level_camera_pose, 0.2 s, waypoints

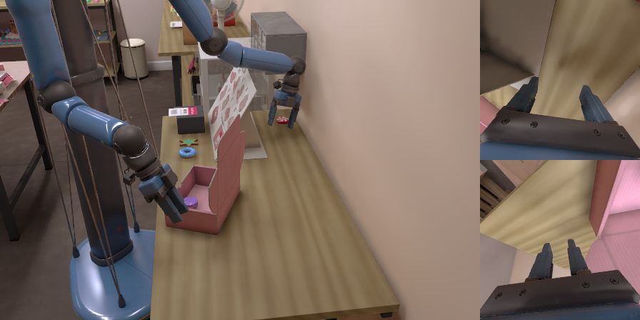R -161 679 920, 48 87 -13, 27 0 96, 30. L 149 735 1568, -23 95 -19, 93 28 25, 76. Base. Camera 1569, 0 50 87, 100 1 0
R460670480548587487527500596030 L537684642477595481593528525076 B500500500

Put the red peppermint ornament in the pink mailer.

L538690653478597487595525521076
